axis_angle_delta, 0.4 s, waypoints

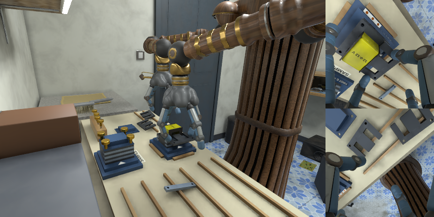R 558 -111 115, 0 0 -100, -100 -5 0, 89, tips 0 -54 179, 146 0 157, 0 54 179, -146 0 157. L 620 168 97, 1 10 -99, -100 -5 -1, 75, tips 0 47 178, 119 0 176, 0 -47 179, -115 0 177. Camera 951 688 391, -42 -85 -31, -90 44 2

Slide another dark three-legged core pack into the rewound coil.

right position: 0.0 -0.1 0.0; rotation: 0.17 -0.72 0.67 0.1; gripper: 8.8; thumb: 0.0 0.0 0.0; index: 0.0 0.0 0.1; middle: 0.0 0.1 0.0; ring: 0.1 0.0 -0.1
left position: 0.1 -3.7 0.0; rotation: 0.97 -0.20 -0.16 0.1; gripper: 6.0; thumb: 0.0 -2.8 -1.3; index: 0.0 0.0 0.0; middle: 0.0 4.0 -2.0; ring: 0.0 0.0 0.0
